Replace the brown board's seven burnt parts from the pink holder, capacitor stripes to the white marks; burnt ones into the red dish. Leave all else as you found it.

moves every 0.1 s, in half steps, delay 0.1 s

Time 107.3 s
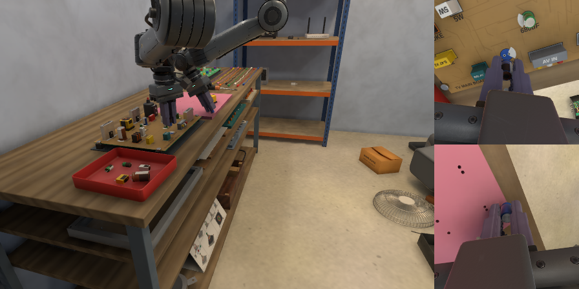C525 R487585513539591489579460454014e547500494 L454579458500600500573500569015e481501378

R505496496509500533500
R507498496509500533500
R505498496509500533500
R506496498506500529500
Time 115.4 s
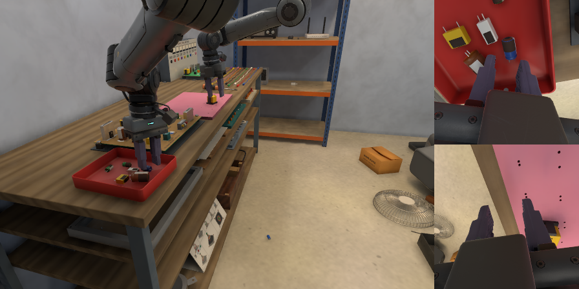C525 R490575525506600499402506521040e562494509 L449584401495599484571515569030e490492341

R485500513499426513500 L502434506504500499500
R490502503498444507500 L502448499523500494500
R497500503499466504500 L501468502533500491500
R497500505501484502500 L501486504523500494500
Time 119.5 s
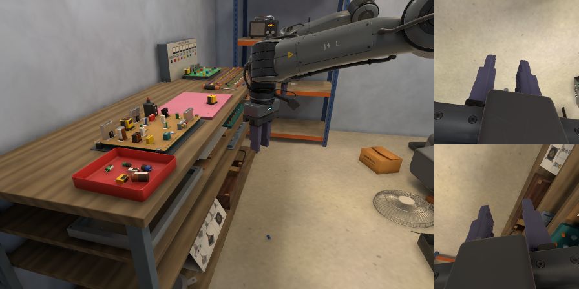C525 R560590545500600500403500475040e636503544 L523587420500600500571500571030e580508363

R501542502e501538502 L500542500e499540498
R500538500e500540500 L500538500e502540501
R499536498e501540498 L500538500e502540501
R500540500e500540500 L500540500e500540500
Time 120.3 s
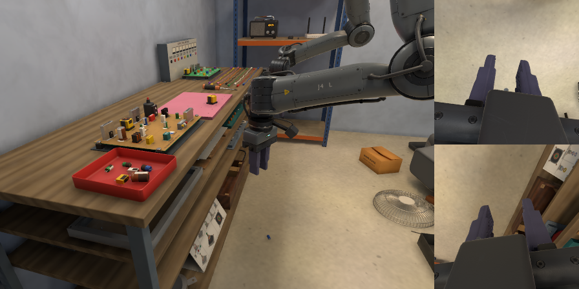C525 R560608545500600500403500475040e636521544 L523605420500600500571500571030e580526363

R500542500e500540500 L500542500e499540498
R500540500e500540500 L500540500e500540500
R500538500e500540500 L500538500e502540501
R500540500e500540500 L500538500e500540500
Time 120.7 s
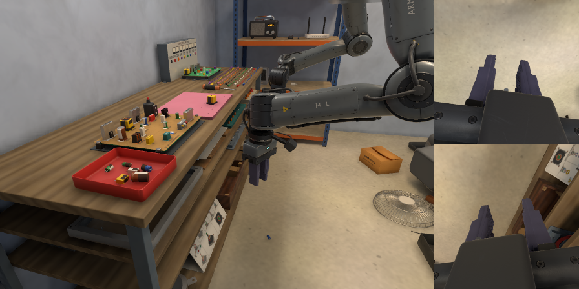C525 R560617545500600500403500475040e636530544 L523614420500600500571500571030e580535363

R500542500e500540500 L500542500e498540499
R500540500e500540500 L500540500e500540500
R500538500e500540500 L500540500e500540500
R500540500e500540500 L500540500e500540500
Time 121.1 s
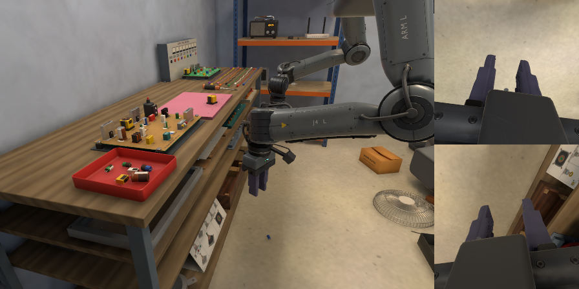C525 R560626545500600500403500475040e636539544 L523623420500600500571500571030e580544363

R500540500e500540500 L500540500e501540502
R500538500e500540500 L500538500e502540501
R500538500e500540500 L500538500e502540499
R500540500e500540500 L500538500e500540500
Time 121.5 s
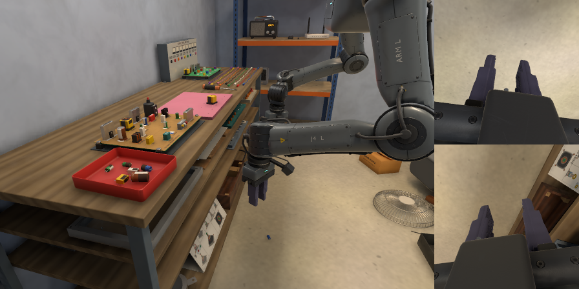C525 R560635545500600500403500475040e636548544 L523632420500600500571500571030e580553363

R500540500e500540500 L500540500e500540500
R500540500e500540500 L500540500e500540500
R500540500e500540500 L500540500e500540500
R500536500e499540498 L500536500e503540503
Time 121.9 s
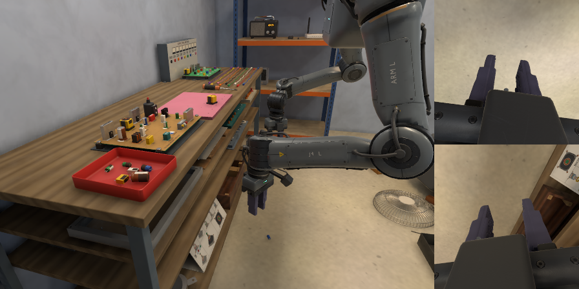C525 R560644545500600500403500475040e636557544 L523641420500600500571500571030e580562363

R500528500e501540496 L500528500e509542510
R500520500e501534496 L500520500e509534510
R500512500e499518498 L500514500e505518505
R500506500e500504500 Le500504500
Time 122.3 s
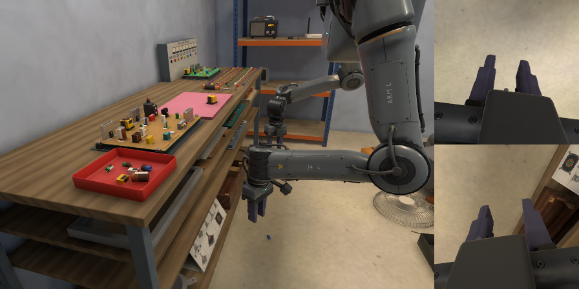C525 R560649545500600500403500475040e637564544 L523647420500600500571500571030e582569365

hold
hold
hold
R500502500 L500502500
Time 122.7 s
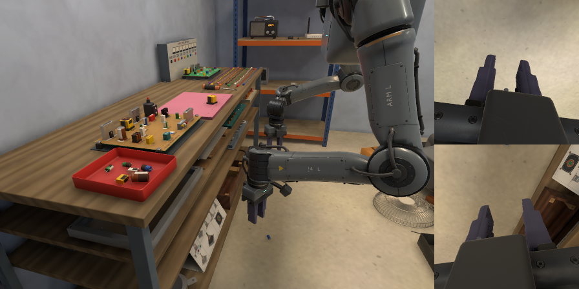C525 R560650545500600500403500475040e637563544 L523647420500600500571500571030e582569365

R500508500e500510500 L500508500e500508500
R499518498e500518500 L500518500e500518500
R499526498e500526500 L500526500e501526502
R500532500e500534500 L500532500e501534502
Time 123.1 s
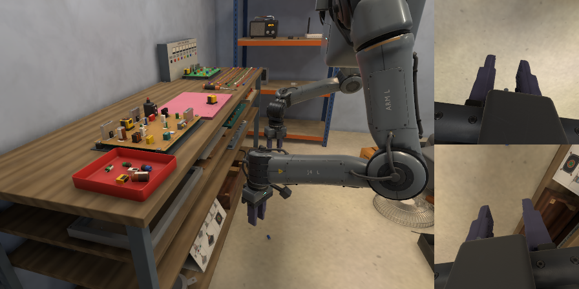C525 R560654545500600500403500475040e636567544 L523651420500600500571500571030e581573364

R501538502e500540500 L500538500e500540500
R500544500e501540502 L500544500e496540495
R500552500e499538504 L500552500e490536488
R500550500e499538504 L499550498e491536490
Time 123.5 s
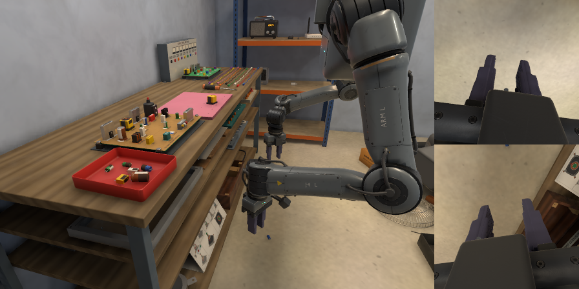C525 R560664545500600500403500475040e636576544 L523661420500600500571500571030e580581363

R500542500e501540502 L500542500e497538497
R500538500e500540500 L501538502e501540502
R501538502e500540500 L501540502e501540502
R500538500e499540498 L500538500e502540501
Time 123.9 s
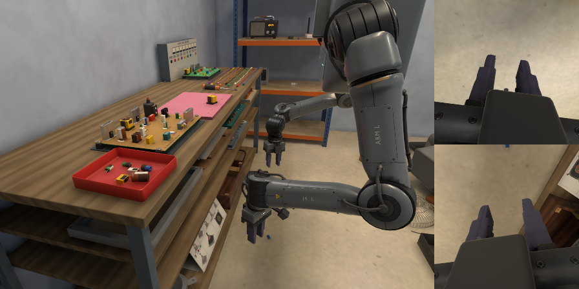C525 R560673545500600500403500475040e636584545 L523671420500600500571500571030e580590363

R500540500e500540500 L499538498e500540500
R500542500e500540500 L499542498e499540498
R500540500e500540500 L500540500e500540500
R500538500e500540500 L501538502e502540501
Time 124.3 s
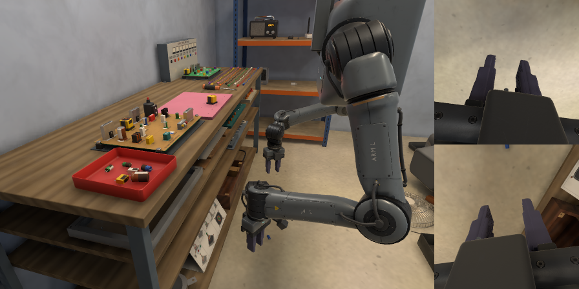C525 R560682545500600500403500475040e636594544 L523680419500600500571500571030e580599363

R500540500e500540500 L500540500e500540500
R500540500e500540500 L500540500e500540500
R500538500e500540500 L500538500e501540502
R500540500e500540500 L500540500e500540500
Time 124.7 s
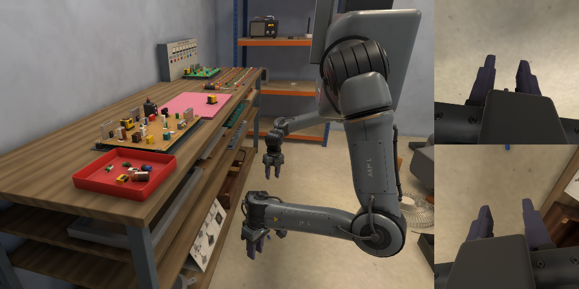C525 R560691545500600500403500475040e636602544 L523688420500600500571500571030e580608363

R500540500e500540500 L500540500e500540500
R500540500e500540500 L500540500e499540498
R500542500e500540500 L500542500e499540498
R500538500e500540500 L500540500e502540501
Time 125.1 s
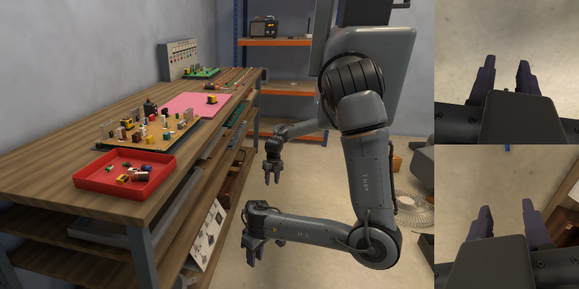C525 R560700545500600500403500475040e636612544 L523698420500600500571500571030e580617363

R500536500e500538500 L500538500e501540502
R500538500e500540500 L500538500e500540500
R500542500e500540500 L500540500e499540498
R500540500e500540500 L500538500e500540500
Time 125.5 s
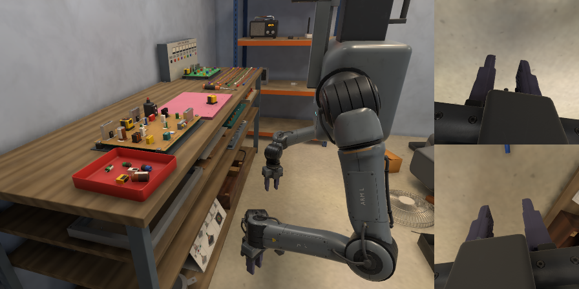C525 R560709545500600500403500475040e636621544 L523706420500600500571500571030e580626363

R500540500e500540500 L500540500e500540500
R500538500e500540500 L500540500e501540502
R500540500e500540500 L500540500e500540500
R500540500e500540500 L500538500e500540500
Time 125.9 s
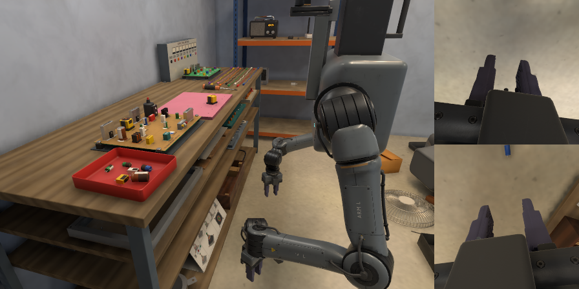C525 R560718545500600500403500475040e636630544 L523715420500600500571500571030e580635363

R500536500e501540498 L500536500e505542503
R500528500e501542496 L500528500e511544511
R502520499e501532496 L500520500e509532510
R500512500e499516498 L500512500e503516503
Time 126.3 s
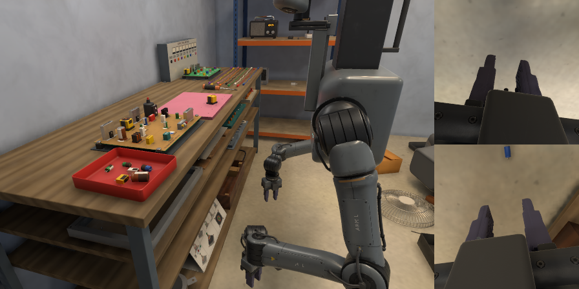C525 R560724545500600500403500475040e637638544 L523722419500600500571500571030e582644365

hold
L500502500
R500502500
L500502500
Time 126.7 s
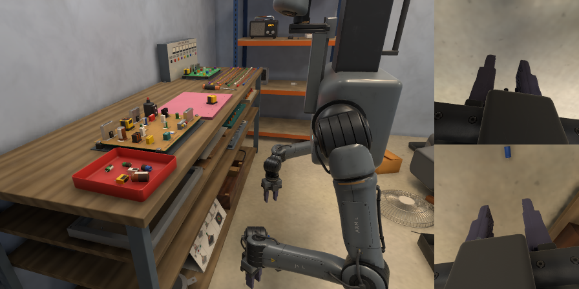C525 R560725545500600500403500475040e636638544 L523722420500600500571500571030e582644365

hold
R500502500
R499510498
R499526496
R498556494500502500500
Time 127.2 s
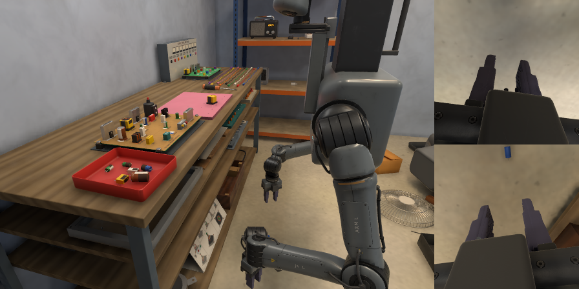C525 R560727544500600500403500475040e636638545 L523722420500600500571500571030e582644365

R498582492500504500500
R497594490
R497600488501502502500
R497602488501504502500e457522489
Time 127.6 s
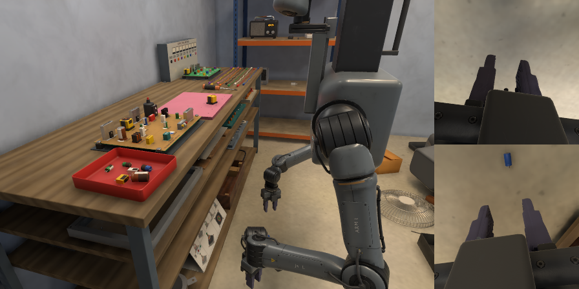C525 R560745543501600500403501477040e630640547 L523722420500600500571500571030e582644364

R499600488500504500500e450526479
R499594488500504500500e444526476
R497582490e444522476
R498556494
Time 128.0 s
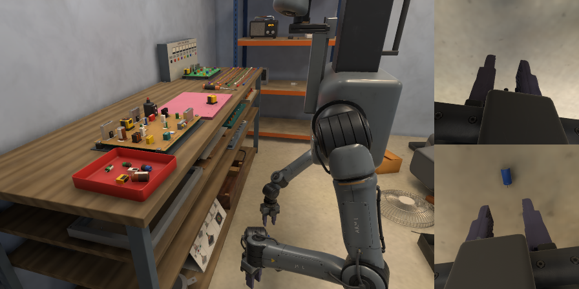C525 R559767540500600500402500479040e617646542 L523722419500600500571500571030e582644365

R499528496
R502512499
hold
hold
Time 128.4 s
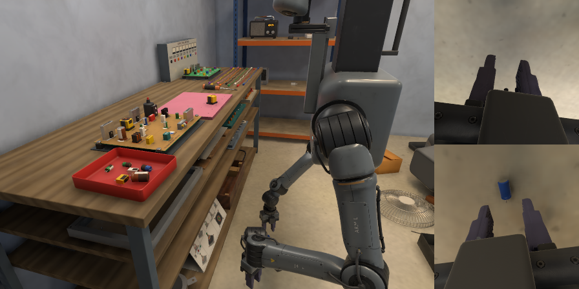C525 R559773540500600500402500479040e614647540 L523722420500600500571500571030e582644364

hold
R498508499500502500494
R497520497
R499534496
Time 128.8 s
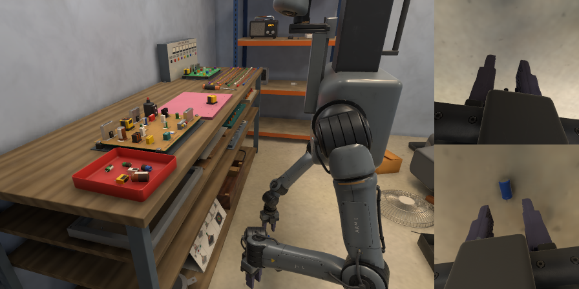C525 R559774539500600500402500480040e612648539 L523722420500600500571500571030e582644365

R500542500
R500536500
R500524500500500500466
R500512500
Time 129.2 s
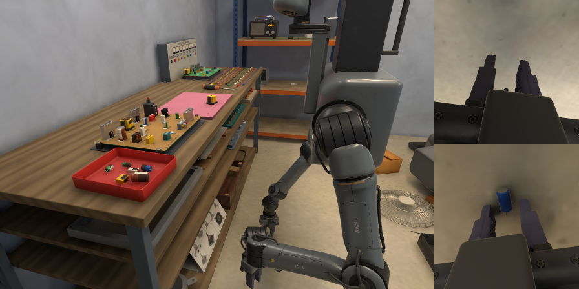C525 R559782539500600500402500480027e603649536 L523722420500600500571500571030e582644364

hold
hold
hold
R500494500
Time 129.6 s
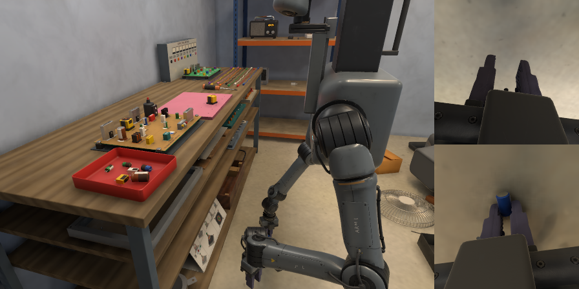C525 R559783539500600500402500480014e602649536 L523722420500600500571500571030e582644364

R500486500
R502476499
R500466500500506500500
R495446497500524500500
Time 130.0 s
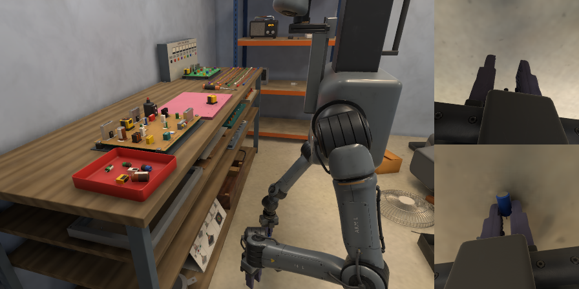C525 R559778539500600500402500482014e609648538 L523722420500600500571500571030e582644365

R488426495500542500500
R483410492500554500500e572492474
R480402489500564500500
R480400489500568500500
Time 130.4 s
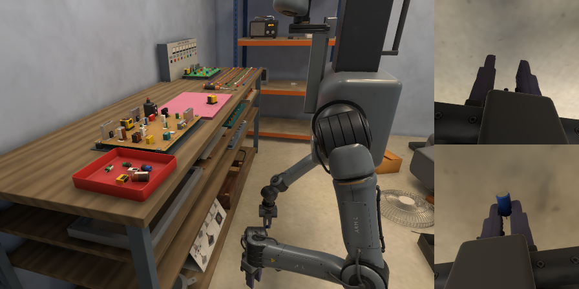C525 R556759537500600500402500522014e624646534 L523722420500600500571500571030e582644365

R481400491500568500500
R481398491500570500500
R479398491500570500500
R481400491499568498500
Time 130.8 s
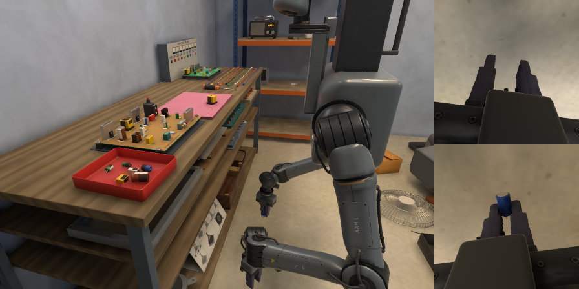C525 R551736536499600500427499568014e632646518 L523722420500600500571500571030e581644364

R483406490499566498500
R485428492500550500500
R491454496500532500500
R496478499500516500500
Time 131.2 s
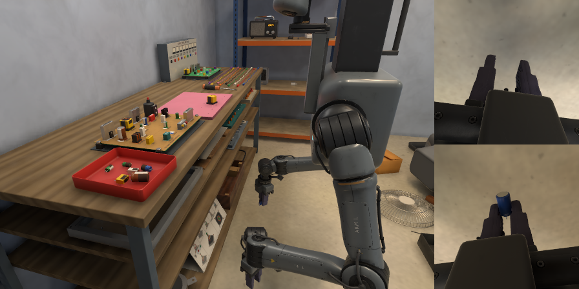C525 R549719534500600500457500590014e632645506 L523722419500600500571500571030e581644364

hold
hold
hold
hold
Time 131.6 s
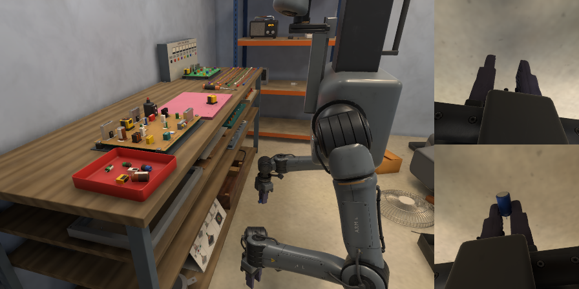C525 R548719534500600500459500591014e632645506 L523722420500600500571500571030e582644364

hold
R498500501
hold
R498500501
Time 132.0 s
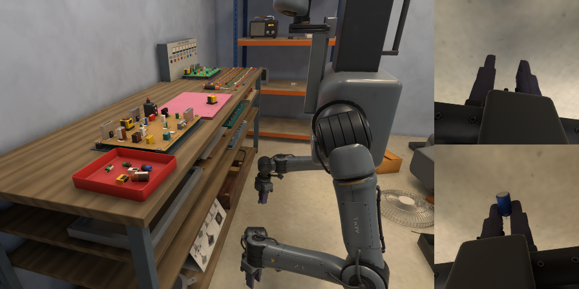C525 R548719534500600500459500591014e632645506 L523722420500600500571500571030e582644364

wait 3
L500498500
R500494500e499492498 L500492500e500492500
R500484500e499484498 L501484502e499484498
R500476500e500476500 L500476500e499474498
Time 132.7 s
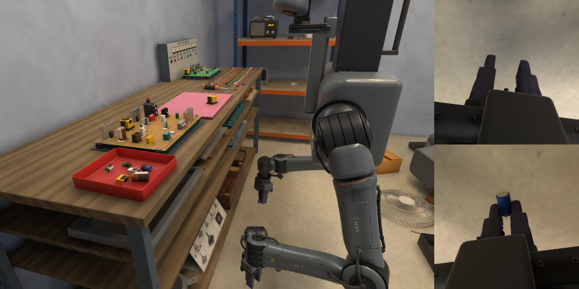C525 R548717534500600500459500591014e632644506 L523721420500600500571500571030e582643365

R500470500e500468500 L500470500e499468498
R500462500e500462500 L500462500e501462502
R500454500e500460500 L500456500e504462505
R501448502e499460496 L500450500e510464514
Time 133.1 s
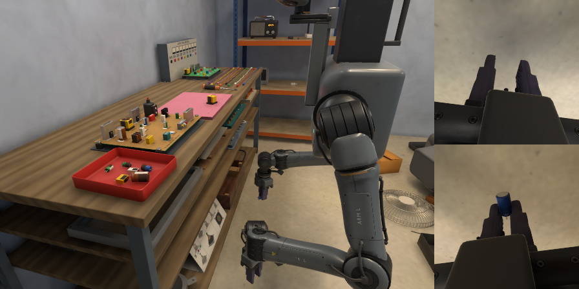C525 R548710534500600500459500591014e632635506 L523713419500600500571500571030e582635365

R500456500e499460496 L500454500e507462509
R500460500e499460498 L500458500e501460502
R499460498e500460500 L500460500e500460500
R499460498e500460500 L499460498e500460500
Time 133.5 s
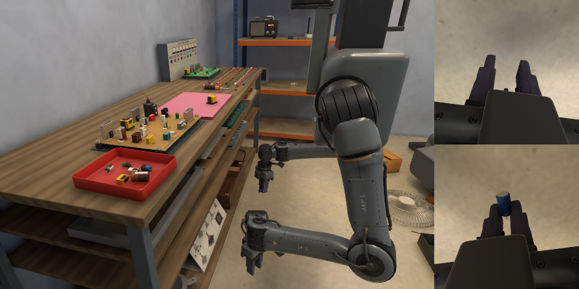C525 R548699534500600500459500591014e632626505 L523703420500600500571500571030e583626367

R500462500e500460500 L500464500e497460497
R500462500e500460500 L501462502e499460498
R500458500e500460500 L500458500e503460503
R500460500e498460501 L500460500e500460500
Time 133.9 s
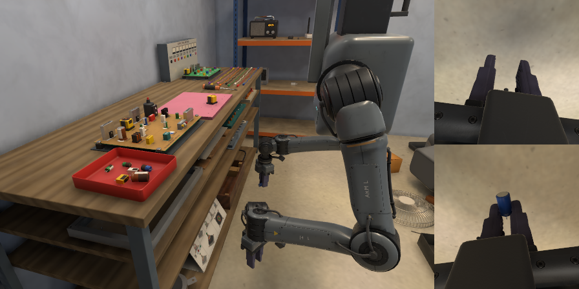C525 R548690534500600500459500591014e632617505 L523694420500600500571500571030e583617367

R501462502e498460501 L500462500e497460497
R500460500e499460498 L500460500e500460500
R499460498e500460500 L500460500e500460500
R500462500e501460502 L500462500e497460497
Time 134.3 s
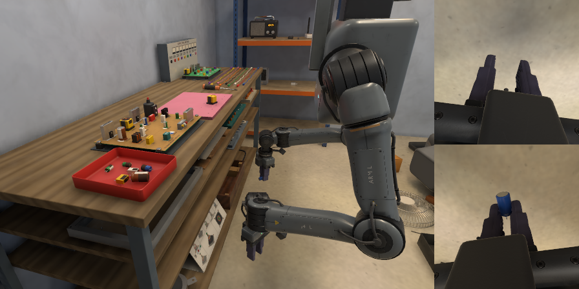C525 R548681534500600500459500591014e632608505 L523685420500600500571500571030e583608367

R501460502e500460500 L500460500e500460500
R500460500e498460501 L500460500e500460500
R500460500e500460500 L500460500e500460500
R500460500e499460498 L500458500e502460501
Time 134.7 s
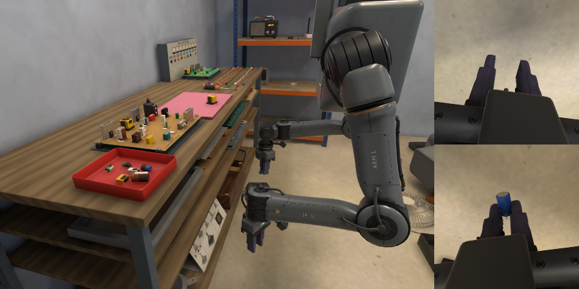C525 R548672534500600500459500591014e632599505 L523676420500600500571500571030e583599366

R499462498e500460500 L500462500e499460498
R500462500e501460502 L500462500e497460497
R500462500e500460500 L500462500e499460498
R500458500e500460500 L500460500e502460501
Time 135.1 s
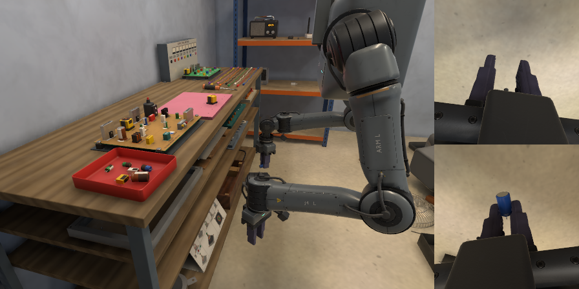C525 R548664534500600500459500591014e632590505 L523667420500600500571500571030e583590366

R500458500e500460500 L502458499e501460502
R501460502e500460500 L500460500e500460500
R500462500e500460500 L498462501e499460498
R500460500e500460500 L500460500e500460500
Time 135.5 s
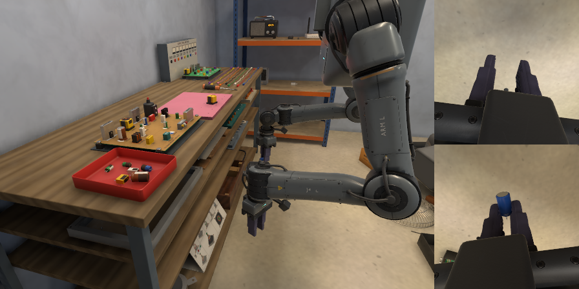C525 R548654534500600500459500591014e632581505 L523658420500600500571500571030e583581366

R500460500e498460501 L500460500e498460499
R500466500e499460502 L500466500e494458493
R500474500e499462504 L500474500e487456485
R499480498e499472502 L499480498e491470490
